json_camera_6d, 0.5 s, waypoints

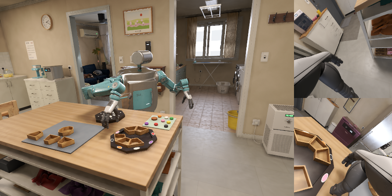R -208 151 960, 4 96 28, -50 27 -82, 76, tips 15 1 125, 21 92 125, 4 92 125. L 388 69 1573, -5 90 43, -48 -41 78, 96, tips 15 12 123, 21 -106 124, 4 -106 125. Base. Camera 1337, -4 -96 -28
{"right": {"position": [-0.208, 0.151, 0.960], "rotation": [0.865, 0.109, -0.490, -0.501, 0.267, -0.824], "gripper": 0.076, "thumb": [0.015, 0.001, 0.125], "index": [0.021, 0.092, 0.125], "middle": [0.004, 0.092, 0.125]}, "left": {"position": [0.388, 0.069, 1.573], "rotation": [-0.878, 0.165, -0.450, -0.476, -0.406, 0.780], "gripper": 0.096, "thumb": [0.015, 0.012, 0.123], "index": [0.021, -0.106, 0.124], "middle": [0.004, -0.106, 0.125]}, "base": [0.000, 0.000, 0.000]}

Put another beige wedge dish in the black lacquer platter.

{"right": {"position": [-0.401, 0.158, 0.960], "rotation": [0.882, 0.102, -0.461, -0.471, 0.264, -0.842], "gripper": 0.076, "thumb": [0.015, 0.001, 0.125], "index": [0.021, 0.092, 0.125], "middle": [0.004, 0.092, 0.125]}, "left": {"position": [0.388, 0.069, 1.573], "rotation": [-0.878, 0.166, -0.449, -0.476, -0.406, 0.780], "gripper": 0.096, "thumb": [0.015, 0.012, 0.123], "index": [0.021, -0.106, 0.124], "middle": [0.004, -0.106, 0.125]}, "base": [0.000, 0.000, 0.000]}
